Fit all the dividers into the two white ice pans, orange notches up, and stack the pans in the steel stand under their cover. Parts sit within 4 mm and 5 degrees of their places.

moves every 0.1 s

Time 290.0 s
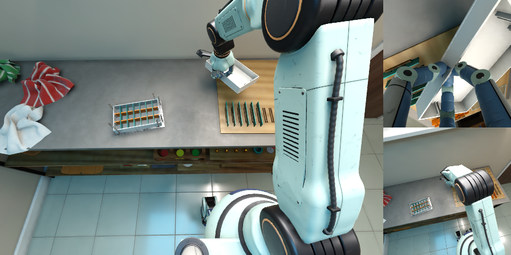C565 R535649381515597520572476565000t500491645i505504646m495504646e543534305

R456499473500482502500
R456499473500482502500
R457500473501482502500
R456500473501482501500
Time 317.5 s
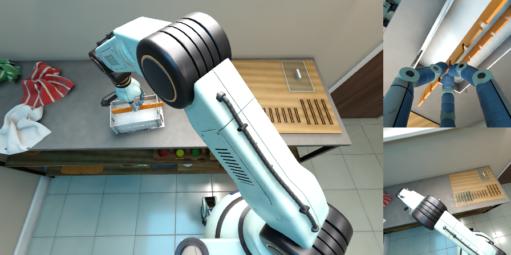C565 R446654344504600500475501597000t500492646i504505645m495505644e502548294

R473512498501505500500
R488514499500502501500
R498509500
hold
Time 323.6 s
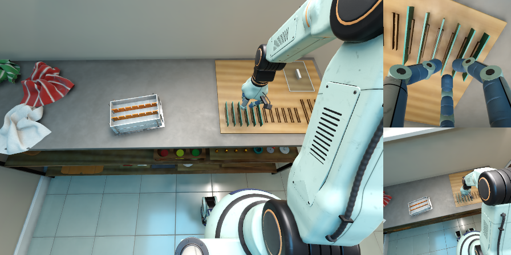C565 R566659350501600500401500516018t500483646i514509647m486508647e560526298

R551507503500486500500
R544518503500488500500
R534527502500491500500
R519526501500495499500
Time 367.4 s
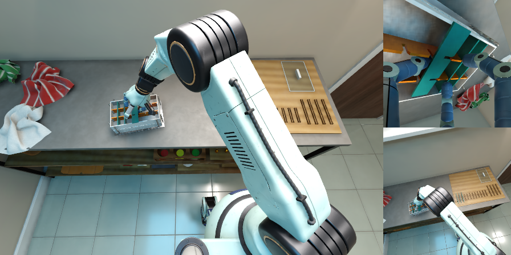C565 R437666346446584489418445482050t500467647i528517646m472516647e510553305

R498494500
R499493500
R500493500
R500494500t500506500i496498500m504498500
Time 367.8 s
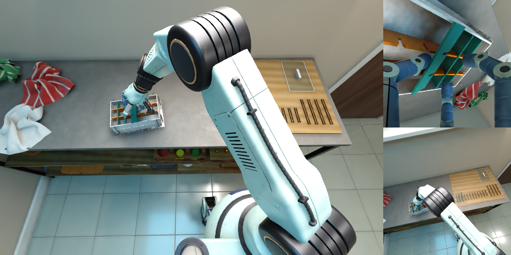C565 R437663346446584489418445482049t500467647i528516646m472516647e510551304

R501496500
R502498500t500506500i496498500m504498500
R503500500t500506500i496497500m504498500
Rt500506500i496497500m504498500
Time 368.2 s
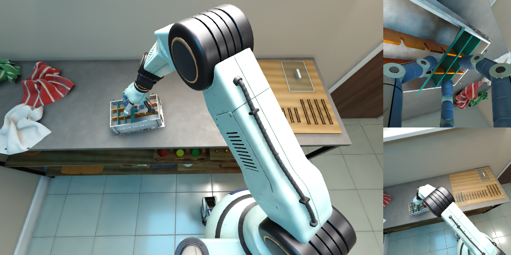C565 R438662346446584489418445482036t500476647i523513646m477513647e511550304

R502500501t500506500i496497500m504498500
R503500501t500506500i496498500m504497500
Rt500506500i496498500m504497500
R502500501t500506500i496498500m504497500
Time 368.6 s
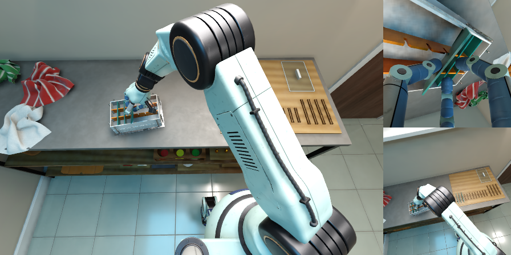C565 R439662346446584489418445482025t500482647i519511646m481511647e511550304

R503500501t500506500i496498500m505498500
Rt500506500i496498500m505498500
R502500500t500506500i496498500m505498500
R502501500t500506500i496497500m505497500
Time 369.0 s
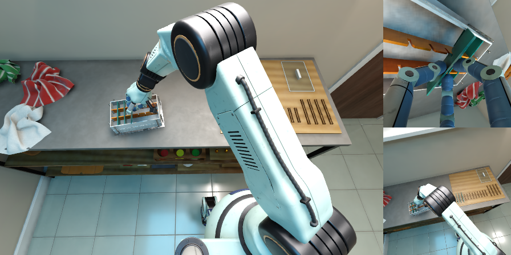C565 R440662347446584489418445482012t500490647i514509647m487508647e512550304

R503500501t500506499i496497500m505497500
Rt500501499i495497500m501499500
R502500500i495496499
R502501500t500500499i494496499
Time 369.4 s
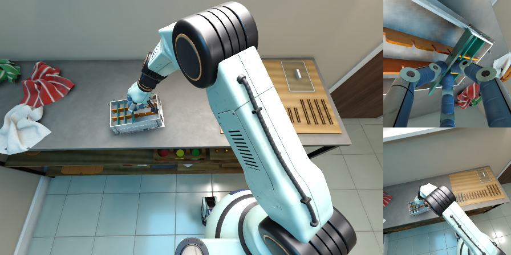C565 R441662347446584489418445482008t500490647i510507647m488508647e513550304

R503500500t500508496i493495496m508494495
R502500500t500520489i481489486m522487485
Rt500529481i472482475m531481474
Rt500530478i472480473m528480474
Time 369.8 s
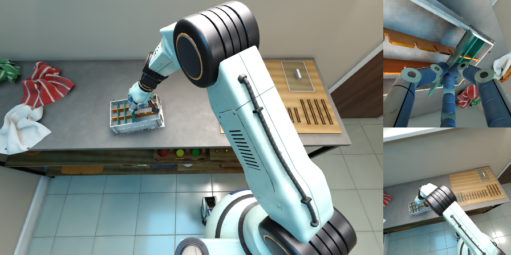C565 R442662347446584489418445482000t500493646i506506645m495506644e513550304

Rt500528480i471480472m528480473
R501499500
R501495500
R500491500
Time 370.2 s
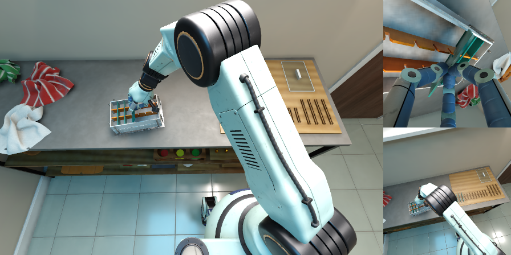C565 R442661347446584489418445482000t500493646i505506645m495506644e513549304

R500488500
R500486500
R500487500
R500489501
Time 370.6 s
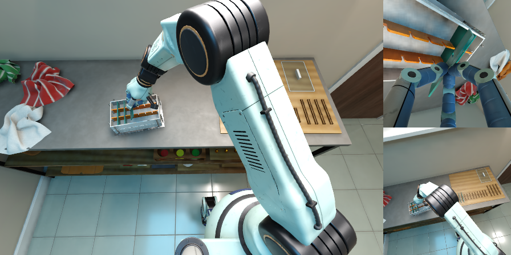C565 R442655347446584489418445482000t500493646i505506645m495506644e514546302

R500494500
hold
hold
hold
R499499501500500498500
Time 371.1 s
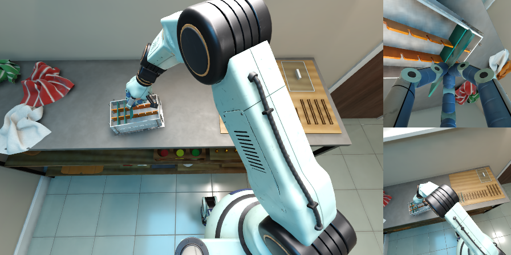C565 R442654347446584489418445482000t500493646i505506645m495506644e515545302

R498497501501500496500
R496498499503500492500
R495499499505501488500
R494499500506501485500
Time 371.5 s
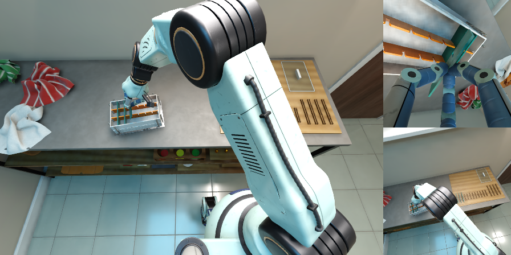C565 R441654347454588491414453481000t500493646i505506645m495506644e512544299

R493499500507501484500
R493500501507501484500
R493500500507501484500
R493500500507502484500
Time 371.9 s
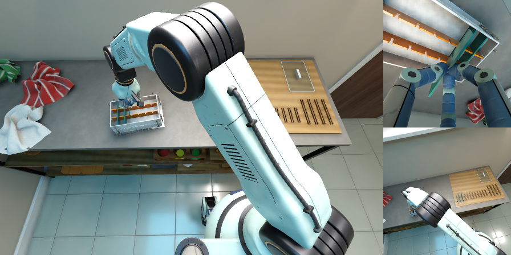C565 R438654347479598502404480479000t500493646i505506645m495506644e504546295

R493500501507502485500
R494504501507501487500
R495508500505501489500
R497512499503500493500
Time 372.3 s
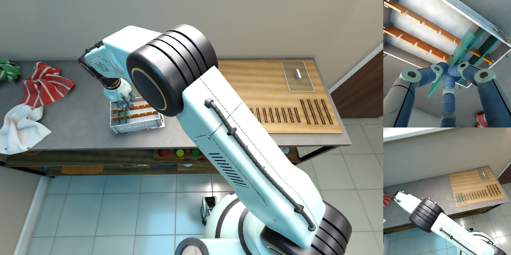C565 R436655348499599512402501480000t500493646i505506645m495506644e497552292

R499514500
R500509500
hold
hold
hold
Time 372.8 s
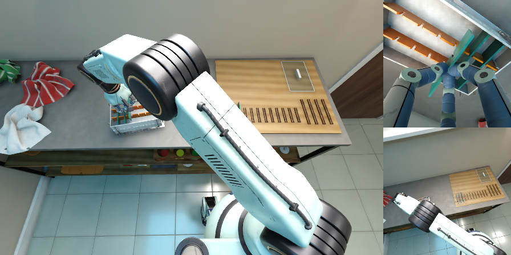C565 R436659348501599513402503479000t500493646i505506645m495506644e495555293

R501499497501501501500
R502499495501502502500
R502500496
R501502499
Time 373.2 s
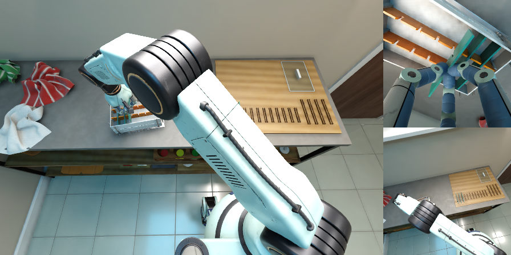C565 R436659346499599514402502481000t500493646i505506645m495506644e496553292

R500505500
R500506500
R500505499
R500505499
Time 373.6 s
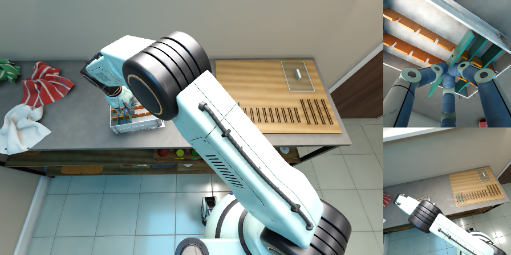C565 R436661346499599514402502481000t500493646i505506645m495506644e495554292

R500507500498500499500
R500509501496500499500
R500510502496500499500
R499509502496500500500
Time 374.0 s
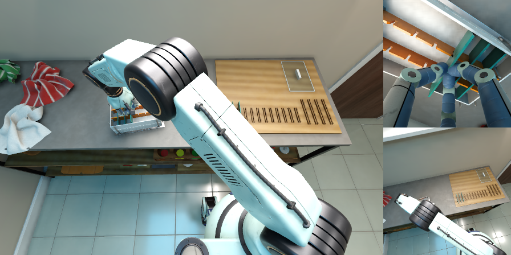C565 R436665346501600509402502481000t500493646i505506645m495506644e494558294

R500506500497500500500
hold
R500500500
hold
R500501500t500522485i477484480m522484481
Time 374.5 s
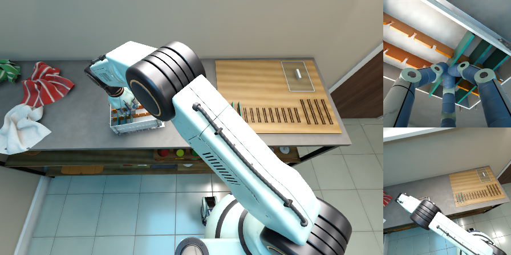C565 R436666346501600507402502481000t500493646i505506645m495506644e494560295

R500503500t500508496i491494495m508494495
R500504500t500499500i501500500m499500500
R500503500t500497500i502501500m497501500
Rt500496499i504502499m496502499
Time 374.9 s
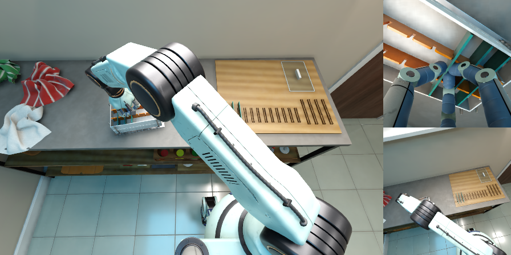C565 R436667346501600507402502481004t500490647i507507645m493507645e494560295

R500498500t500494499i505501500m497501500
R500494500t500493500i507502502m495501502
R500487500t500495500i507501502m495500502
R502483500i504501501
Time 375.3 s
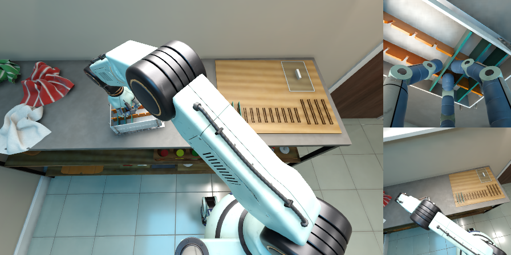C565 R436665347501600507402502481015t500483646i513509646m488508646e494559295

R513482500
R526484501500501500500
R540490502499502500500m499500500
R551497502499502500500
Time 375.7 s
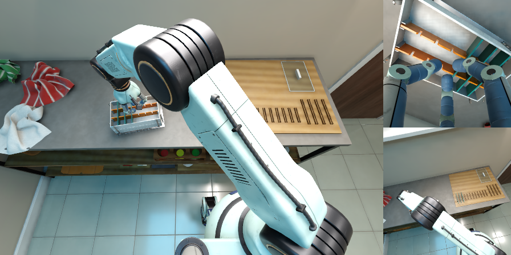C565 R447658347500600507402501482018t500483646i515509646m486508646e501549294

R555500502499502500500
R555500502498503500500
R555500502
R555500502499502499500
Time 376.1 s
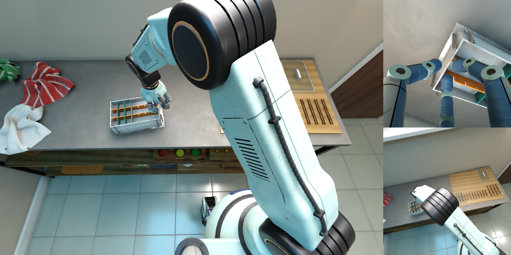C565 R472658348500600505401500486018t500483646i515509646m486508646e514538296

R555499501499503499500
R555499501
R555500502499502500500
R554500502499503500500
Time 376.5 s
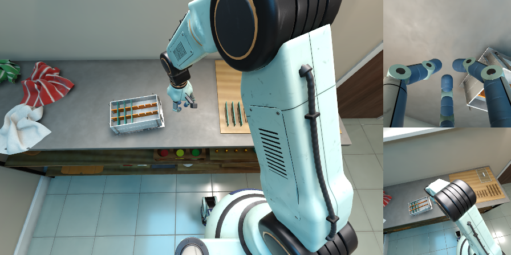C565 R496658349500600504401500489018t500483646i515509646m486508646e527532296

R555500502499503499500
R555500502499502499500
R554500502499502500500
R555500502499502500500
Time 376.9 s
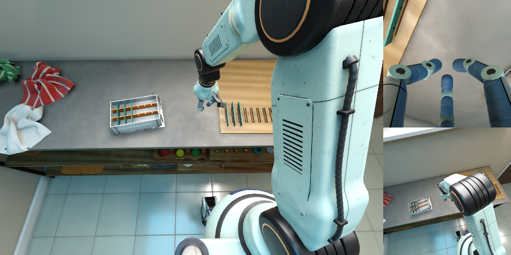C565 R521658350499600503400500493018t500483646i515509646m486508646e539528297

R555500502499502499500
R555501502499503499500
R555503501499503499500
R553507501499502499500
